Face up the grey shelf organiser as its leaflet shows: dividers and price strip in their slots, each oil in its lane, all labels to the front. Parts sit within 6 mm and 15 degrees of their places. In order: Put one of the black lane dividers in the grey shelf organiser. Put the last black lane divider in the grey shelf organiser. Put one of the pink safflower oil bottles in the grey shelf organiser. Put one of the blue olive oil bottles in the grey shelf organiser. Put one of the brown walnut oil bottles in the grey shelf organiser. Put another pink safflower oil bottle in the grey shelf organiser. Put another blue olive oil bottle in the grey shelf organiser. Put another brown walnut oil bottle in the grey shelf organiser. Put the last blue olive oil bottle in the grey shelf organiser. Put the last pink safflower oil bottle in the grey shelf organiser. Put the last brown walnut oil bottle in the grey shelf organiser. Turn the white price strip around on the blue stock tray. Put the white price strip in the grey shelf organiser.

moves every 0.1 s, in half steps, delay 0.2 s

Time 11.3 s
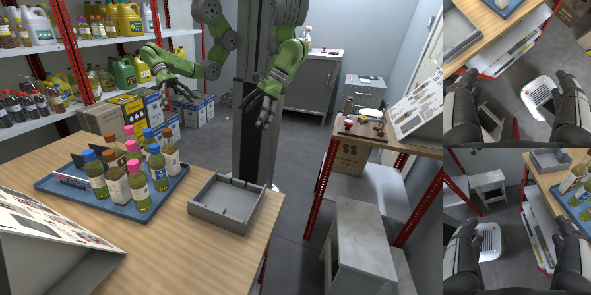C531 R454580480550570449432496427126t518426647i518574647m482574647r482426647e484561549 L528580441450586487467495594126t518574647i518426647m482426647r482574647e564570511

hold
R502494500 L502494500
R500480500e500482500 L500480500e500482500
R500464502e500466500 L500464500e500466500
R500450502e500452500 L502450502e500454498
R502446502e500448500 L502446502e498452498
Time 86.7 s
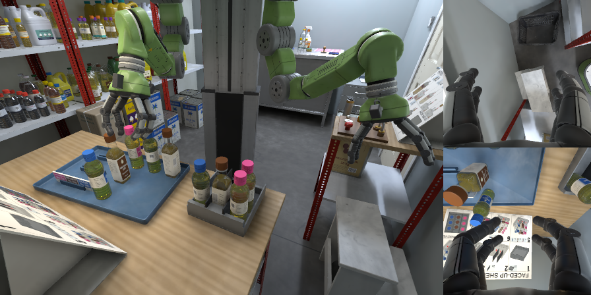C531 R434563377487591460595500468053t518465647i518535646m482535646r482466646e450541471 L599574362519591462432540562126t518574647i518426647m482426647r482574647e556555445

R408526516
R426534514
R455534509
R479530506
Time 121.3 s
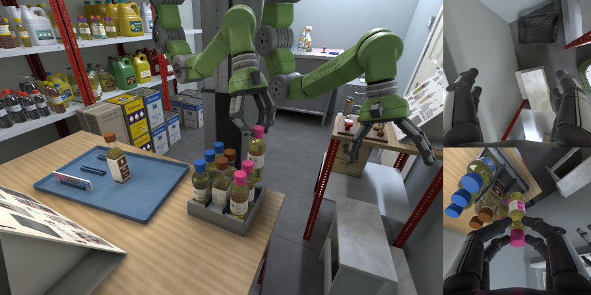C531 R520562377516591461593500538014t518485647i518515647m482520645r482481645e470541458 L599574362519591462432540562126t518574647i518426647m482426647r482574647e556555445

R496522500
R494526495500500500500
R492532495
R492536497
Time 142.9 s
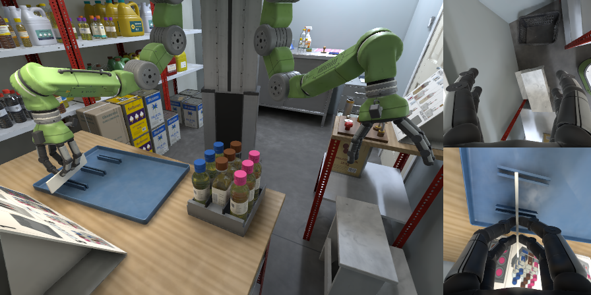C531 R381597385498599488598500481000t518494646i518507646m482507646r482494646e429544453 L599574362519591462432540562126t518574647i518426647m482426647r482574647e556554446

R500496504500538500500
R500496504500540500500
R498494504500540502500
R498494504500540500500
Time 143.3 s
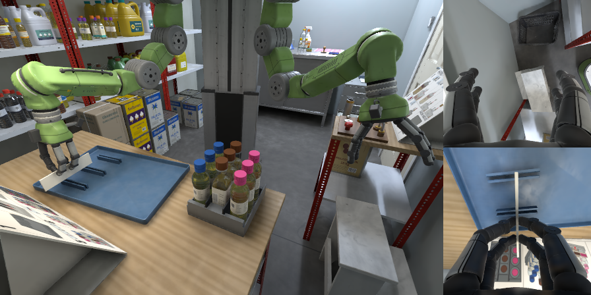C531 R380597385495599489589500454000t518494646i518507646m482507646r482494646e430544453 L599574362519591462432540562126t518574647i518426647m482426647r482574647e556554446

R500496504500538500500
R500496504500538500500
R500496504500540500500
R498494504500540500500
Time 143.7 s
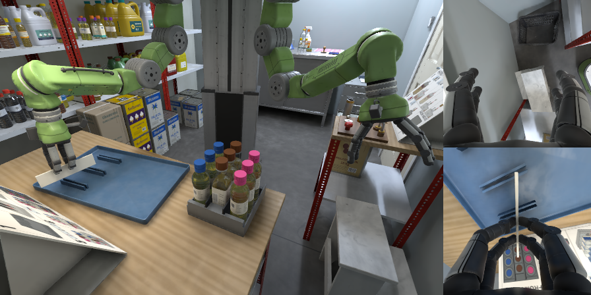C531 R380596386491599491572500430000t518494646i518507646m482507646r482494646e430543453 L599574362519591462432540562126t518574647i518426647m482426647r482574647e556554446

R498494504500538500500
R500498504500538500500
R501502506500540500500
R499502506500540500500
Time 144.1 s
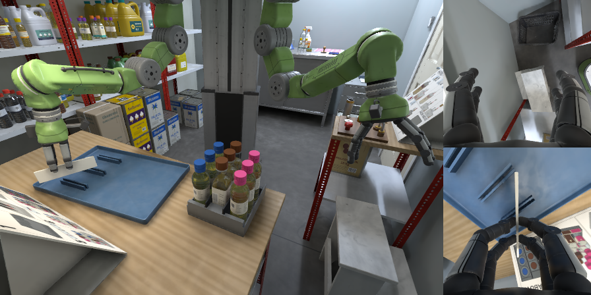C531 R379595386489599494549500413000t518494646i518507646m482507646r482494646e430542452 L599574362519591462432540562126t518574647i518426647m482426647r482574647e556554446

R500502504498540500500
R500502504500538500500
R502504504500538500500
R500502504500540500500
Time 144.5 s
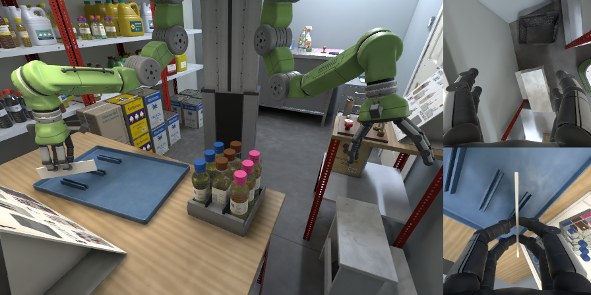C531 R379596387488599497522500402000t518494646i518507646m482507646r482494646e430541452 L599574362519591462432540562126t518574647i518426647m482426647r482574647e556554446

R501504506500540500500
R500502504500538500500
R502504504500536500500
R500504504500534500500
